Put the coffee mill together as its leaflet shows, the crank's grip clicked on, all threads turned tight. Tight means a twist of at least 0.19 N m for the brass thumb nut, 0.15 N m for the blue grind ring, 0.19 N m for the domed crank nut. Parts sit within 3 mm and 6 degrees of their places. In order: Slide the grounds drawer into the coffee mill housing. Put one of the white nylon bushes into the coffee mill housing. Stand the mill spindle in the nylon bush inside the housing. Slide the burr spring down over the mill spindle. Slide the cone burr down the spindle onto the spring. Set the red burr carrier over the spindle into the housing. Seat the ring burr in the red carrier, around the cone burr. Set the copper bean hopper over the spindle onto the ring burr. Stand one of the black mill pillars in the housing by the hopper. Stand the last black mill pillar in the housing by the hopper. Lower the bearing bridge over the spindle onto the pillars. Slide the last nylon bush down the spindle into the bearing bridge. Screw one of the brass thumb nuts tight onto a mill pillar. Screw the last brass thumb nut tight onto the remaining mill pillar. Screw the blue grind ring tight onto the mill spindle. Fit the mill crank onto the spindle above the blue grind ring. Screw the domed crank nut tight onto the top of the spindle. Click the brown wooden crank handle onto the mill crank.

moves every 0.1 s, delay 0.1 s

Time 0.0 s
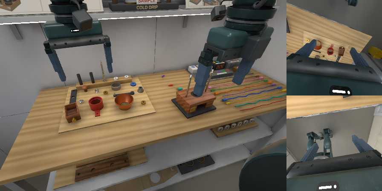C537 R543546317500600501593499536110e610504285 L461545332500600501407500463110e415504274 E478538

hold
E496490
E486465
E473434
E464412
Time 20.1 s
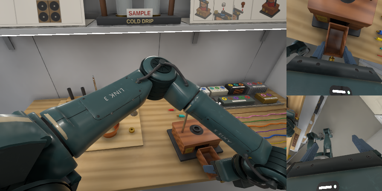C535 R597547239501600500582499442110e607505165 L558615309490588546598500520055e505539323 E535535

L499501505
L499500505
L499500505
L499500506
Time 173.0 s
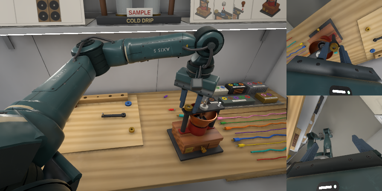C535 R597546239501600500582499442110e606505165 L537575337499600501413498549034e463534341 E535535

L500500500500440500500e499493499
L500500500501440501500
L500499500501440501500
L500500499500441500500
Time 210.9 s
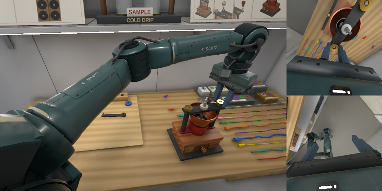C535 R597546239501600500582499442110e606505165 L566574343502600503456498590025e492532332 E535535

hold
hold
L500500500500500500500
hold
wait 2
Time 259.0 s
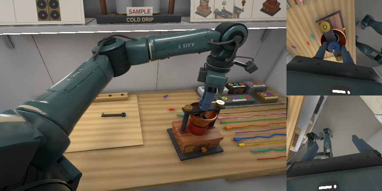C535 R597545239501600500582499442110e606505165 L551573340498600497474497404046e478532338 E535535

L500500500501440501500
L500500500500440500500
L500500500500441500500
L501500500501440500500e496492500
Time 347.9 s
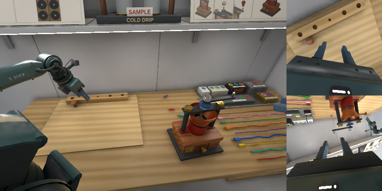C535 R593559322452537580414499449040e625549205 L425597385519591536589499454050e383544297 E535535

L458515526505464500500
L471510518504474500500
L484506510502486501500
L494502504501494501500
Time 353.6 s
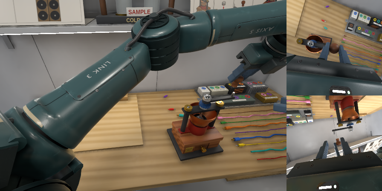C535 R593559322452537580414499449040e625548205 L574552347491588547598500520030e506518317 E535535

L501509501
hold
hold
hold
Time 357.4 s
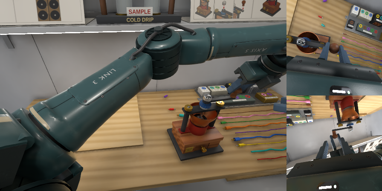C535 R593559322452537580414499449040e625548204 L576563347492588547598498520030e506523319 E535535

L499495499
L501494498
hold
hold
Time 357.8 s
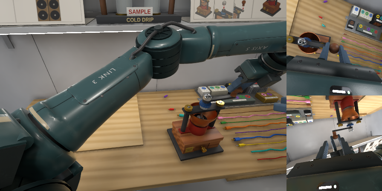C535 R593558322452537580414499449040e625548204 L576561347492588547598499520030e506522318 E535535

hold
hold
hold
L500500500500500500500
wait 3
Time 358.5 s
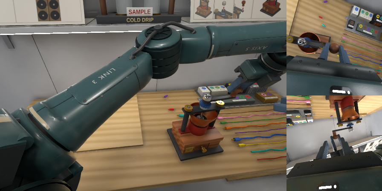C535 R593559322452537580414499449040e625548204 L576562347492588547598498520030e506522319 E535535

L500499499500500500518
hold
hold
L500500500500500501500
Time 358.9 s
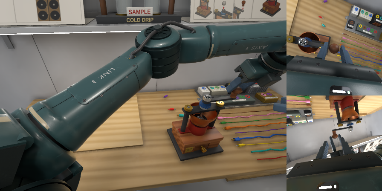C535 R593559322452537580414499449040e625548205 L576561347492588547598498520044e506522319 E535535

hold
L501496498
L501489494
L502479489
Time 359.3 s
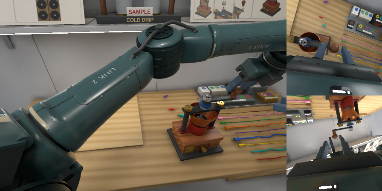C535 R593559322452537580414499449040e625548205 L576560346491588547598499520048e507522318 E535535

L503469484
L504464481
L504463480
L503469484
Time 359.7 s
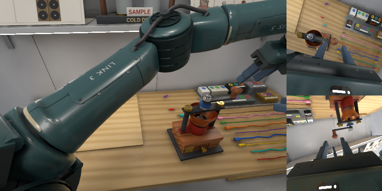C535 R593559322452537580414499449040e625548205 L577547339491588547598499520048e509516313 E535535

L502479490
L501490495
hold
hold
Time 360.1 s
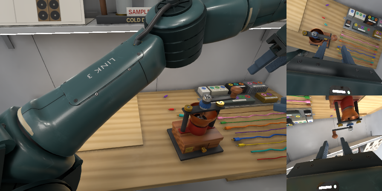C535 R593559322452537580414499449040e625548205 L578539335491588547598499520048e511511308 E535535

L501500500
hold
L500500500
hold
hold
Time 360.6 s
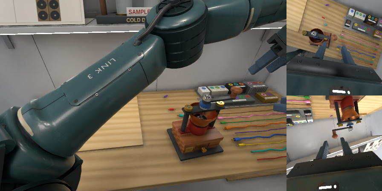C535 R593559322452537580414499449040e625548205 L578539335491588547598499520048e511511307 E535535

hold
hold
hold
hold
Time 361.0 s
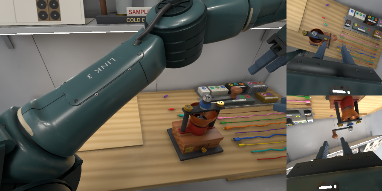C535 R593559322452537580414499449040e625548205 L578539335491588547598499520048e511511308 E535535

hold
hold
hold
hold
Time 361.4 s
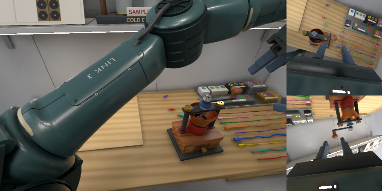C535 R593559322452537580414499449040e625548205 L578539335491588547598499520048e511511307 E535535

done
